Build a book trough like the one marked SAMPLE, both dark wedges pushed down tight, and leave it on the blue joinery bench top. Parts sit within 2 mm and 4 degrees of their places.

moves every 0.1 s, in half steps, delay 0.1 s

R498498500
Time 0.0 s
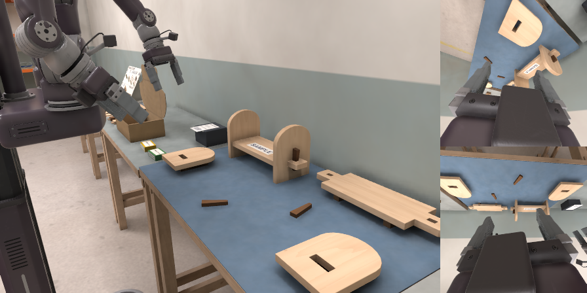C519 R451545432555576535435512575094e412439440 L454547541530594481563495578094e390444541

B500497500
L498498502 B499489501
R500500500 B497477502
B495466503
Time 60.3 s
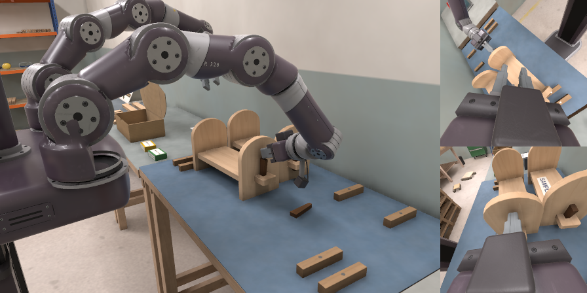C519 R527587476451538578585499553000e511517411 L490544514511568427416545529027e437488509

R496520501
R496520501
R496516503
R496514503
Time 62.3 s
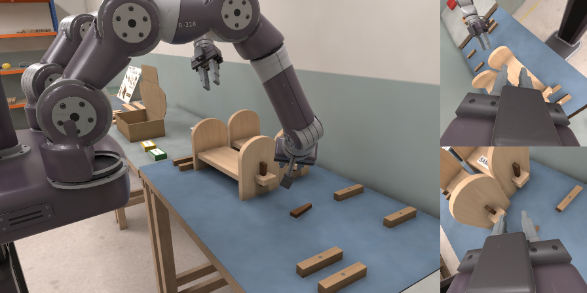C519 R545591459514567573595511472034e502495403 L490544514511568427416545529027e437488509

R528540470468564504500
R526538470470560504500
R522534473472554504500
R515526480478542503500
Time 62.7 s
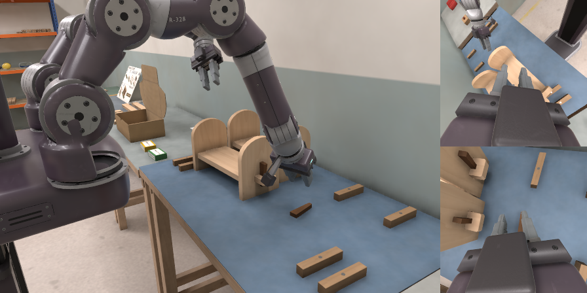C519 R550599454535579549577506436034e498494408 L490544515511568427416545529027e437488509

R510516484484530502500
R505506493492516499500
hold
R500498500
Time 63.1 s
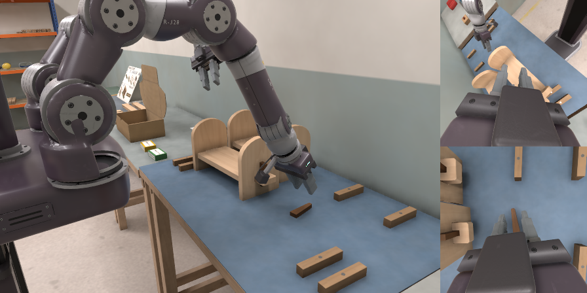C519 R552602451542584535563500423034e493497411 L490544515511568427416545529027e437488509

R500498498500500500500
hold
hold
R501516504
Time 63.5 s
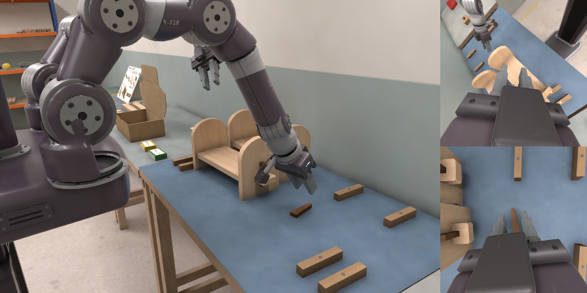C519 R552602451542584535563500423034e494497411 L490544515511568427416545529027e437488509

R503532508
R505544509
R505544509500502498497
R505540507
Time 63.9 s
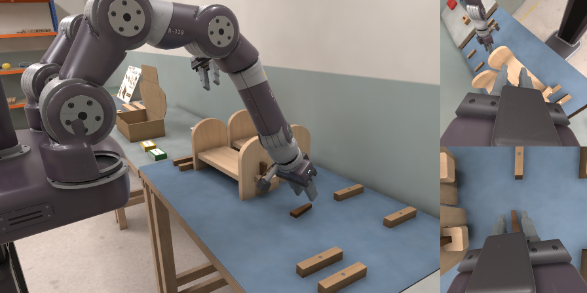C519 R553611454542584534563500422032e495505413 L491544515511568427416545529027e437488509

R505532505
R503524504
R503518504
hold
